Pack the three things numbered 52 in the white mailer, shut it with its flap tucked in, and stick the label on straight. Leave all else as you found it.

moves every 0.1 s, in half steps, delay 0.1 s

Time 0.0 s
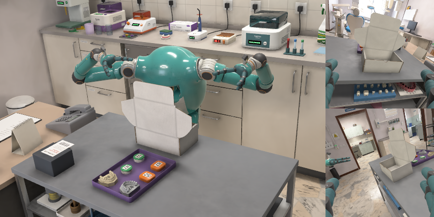C525 R434652727561507421422525442126t500425646i512574647m488574647e359694816 L566661675422517439437481575126t500575645i512426647m488426647e632705759

hold
R500496500 L500496500
R501486502e500490500 L501486502e496494495
R501474502e503478501 L501474502e496486493
R501464502e501466504 L501464502e496476493
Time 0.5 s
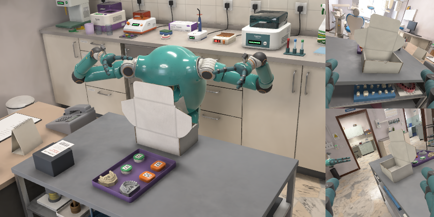C525 R434649727561506421422525442126t500425646i512574647m488574647e359693816 L566659675422516439437481575126t500575645i512426647m488426647e631704759

R500458500500500500500e501458502 L500456500500500500500e496466493
R500448500e500448500 L500446500e497458490
R500446500e500446500 L500446500e498456492
R501450502498500501500e501450502 L500450500e499456496
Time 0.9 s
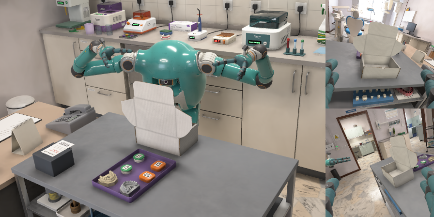C525 R434639728561506421422525442126t500425646i512574647m488574647e359684816 L566648675422516439437481576126t500575645i512426647m488426647e630696757

R500456500e501456504 L500456500e499460498
R500458500e501456502 L500458500e499462498
R500460500e501458502 L500460500498500501500e499466498
R500466500e501464502 L500466500e498470501
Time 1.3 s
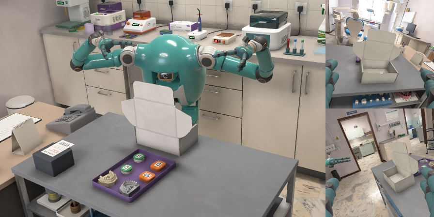C525 R435629728561506421422524442126t500425646i512574647m488574647e359673817 L566638675422516439437481575126t500575645i512426647m488426647e630687755

R500466500e501464502 L500464500e497468499
R500462500e501462504 L500462500e497464499
R500458500e501456504 L500460500e498460501
R500454500e501454504 L503456501e498456501
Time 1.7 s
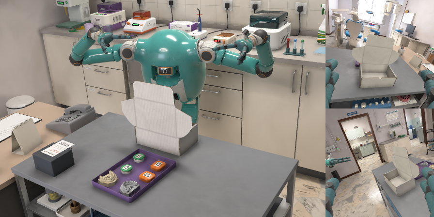C525 R435621728561506421422524442126t500425646i512574647m488574647e359665817 L566630675422515439437482576126t500575645i512426647m488426647e630680755

R500454500e502452506 L501454502e498456501
R498454501e502452506 L500454500e497454499
R498460501e502454508 L499458498e498456501
R499466498e502460508 L499466498e497462503
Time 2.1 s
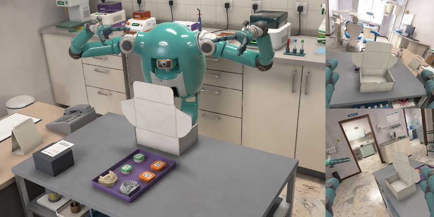C525 R434610728561506421422524442126t500425646i512574647m488574647e360654818 L566620675422515439437482576126t500575645i512426647m488426647e629670755

R499476498e505466509 L499476498502500499500e496468508
R499488498502500499500 Le497480505
R499500496 L499502498
L499504498
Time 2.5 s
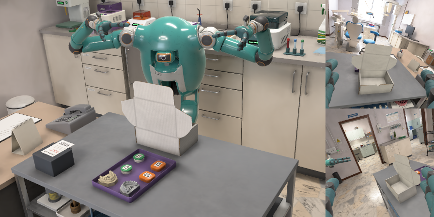C525 R434607727561507421422525442126t500425646i512574647m488574647e361648820 L566617675422516439437481575126t500575645i512426647m488426647e629663756

L500496500500500500500
R501496502
hold
B501500501
B507502505
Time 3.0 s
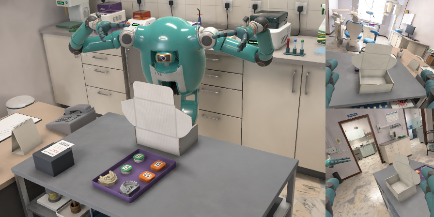C525 R434606727561506421422525442126t500425646i512574647m488574647e360648820 L566617675422516439437481575126t500575645i512426647m488426647e629663756

B516505512
B527509521
L501502491 B537512528
B545514534
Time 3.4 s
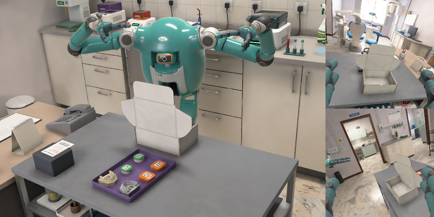C525 R437606719564506423424525439126t500425646i512574647m488574647e361647808 L571616671424516437435481573126t500575645i512426647m488426647e631663754

B552517539
B557519543
R503500497 B560521546
B562521548
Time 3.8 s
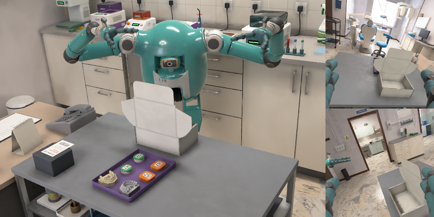C525 R451606688572506431432525431126t500425646i512574647m488574647e364647769 L589616656432516428426481565126t500575645i512426647m488426647e639663746

B563521549
B561521547
B558520544
B553518541
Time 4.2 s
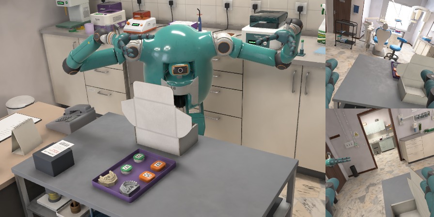C525 R473607653581506442443525422126t500425646i512574647m488574647e375647720 L615616641443517419418481554126t500575645i512426647m488426647e651663738

B547516536
B539513530
B530509523
B520506516
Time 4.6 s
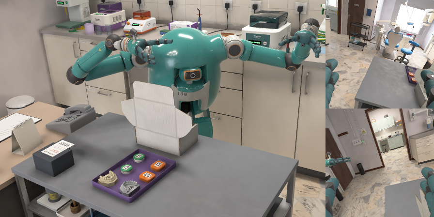C525 R494607628587507452452525416126t500425646i512574647m488574647e389647684 L636616633453517413412481544126t500575645i512426647m488426647e660663732

B510503508
hold
hold
hold
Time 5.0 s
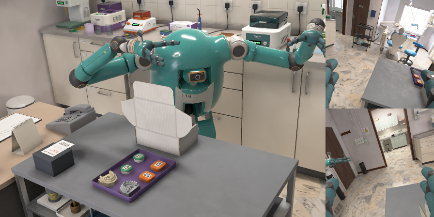C525 R500606622589506455455525415126t500425646i512574647m488574647e393647675 L641616631455516412411481542126t500575645i512426647m488426647e663663731

hold
hold
hold
hold
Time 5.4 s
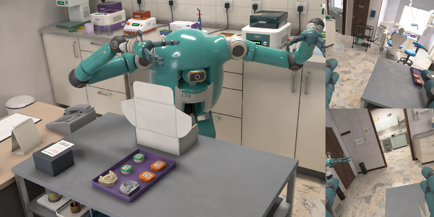C525 R499606623589506454454525415126t500425646i512574647m488574647e393647675 L641616631455516412411481542126t500575645i512426647m488426647e663663731

R487504494503504503500t500505500i500495500m500495500 L487506498502502499500t500495500i500505500m500505500
R471510482506506506500t500512500i500488500m500488500 L470516493503504497500t500488500i500512500m500512500
R448518471511512513500i500489500m500489500 L448528490504506494500t500488500i500512500m500512500
R431526462514518517500t500510499i500490499m500490499 L430538485506508494500t500490500i500511500m500511500
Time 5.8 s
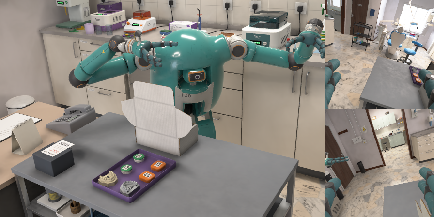C525 R495608620587511452451526417114t500433646i512565647m488565647e392649677 L637619630454519413412482543115t500567646i512435647m488435647e663663731

R421532458516522518500t500507499i500490499m500490499 L419544484508510493500t500493500i500511500m500511500
R417540460518524517500t500506500i500489500m500489500 L415546484508512491500t500495500i500511500m500511500
R419546464518526515500t500506500i500488500m500488500 L413546484508512491500t500495500i500511500m500511500
R422552467517528513500t500506500i500494500m500494500 L411546485508512491500t500494500i500511500m500511500
